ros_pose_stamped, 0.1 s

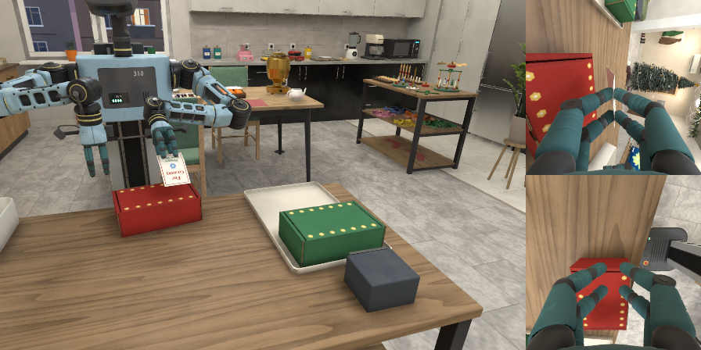R 470 -148 976, 0 0 -100, -100 -1 0, 16, tips 18 -16 131, 19 16 131, -19 16 131, -19 -16 131. L 481 51 990, 89 0 -45, 45 0 89, 0, tips 18 6 130, 19 -5 130, -19 -4 131, -19 7 130. Base. Camera 1510 -144 1371, -82 41 -40, 44 90 2
right_pose: {position: {x: 0.4704, y: -0.1481, z: 0.9762}, orientation: {x: 0.712, y: -0.702, z: 0.000, w: 0.000}}
right_gripper: {position: 0.0161}
right_thumb: {thumb_x: 0.0182, thumb_y: -0.0163, thumb_z: 0.1310}
right_index: {index_x: 0.0186, index_y: 0.0160, index_z: 0.1306}
right_middle: {middle_x: -0.0186, middle_y: 0.0157, middle_z: 0.1306}
right_ring: {ring_x: -0.0186, ring_y: -0.0159, ring_z: 0.1309}
left_pose: {position: {x: 0.4807, y: 0.0508, z: 0.9900}, orientation: {x: 0.602, y: 0.603, z: 0.370, w: 0.369}}
left_gripper: {position: 0.0000}
left_thumb: {thumb_x: 0.0180, thumb_y: 0.0060, thumb_z: 0.1299}
left_index: {index_x: 0.0186, index_y: -0.0053, index_z: 0.1296}
left_middle: {middle_x: -0.0186, middle_y: -0.0037, middle_z: 0.1305}
left_ring: {ring_x: -0.0186, ring_y: 0.0075, ring_z: 0.1300}
base: {forward: 0.0000, left: 0.0000, turn_left: 0.000}

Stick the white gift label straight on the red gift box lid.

right_pose: {position: {x: 0.4788, y: -0.1449, z: 0.9749}, orientation: {x: 0.712, y: -0.702, z: 0.000, w: 0.000}}
right_gripper: {position: 0.0145}
right_thumb: {thumb_x: 0.0182, thumb_y: -0.0138, thumb_z: 0.1310}
right_index: {index_x: 0.0186, index_y: 0.0140, index_z: 0.1306}
right_middle: {middle_x: -0.0186, middle_y: 0.0137, middle_z: 0.1306}
right_ring: {ring_x: -0.0186, ring_y: -0.0140, ring_z: 0.1309}
left_pose: {position: {x: 0.4801, y: 0.0420, z: 0.9852}, orientation: {x: 0.602, y: 0.602, z: 0.370, w: 0.372}}
left_thumb: {thumb_x: 0.0175, thumb_y: -0.0039, thumb_z: 0.1249}
left_index: {index_x: 0.0196, index_y: 0.0087, index_z: 0.1225}
left_middle: {middle_x: -0.0176, middle_y: 0.0114, middle_z: 0.1231}
left_ring: {ring_x: -0.0176, ring_y: -0.0115, ring_z: 0.1200}
base: {forward: 0.0000, left: 0.0002, turn_left: 0.000}
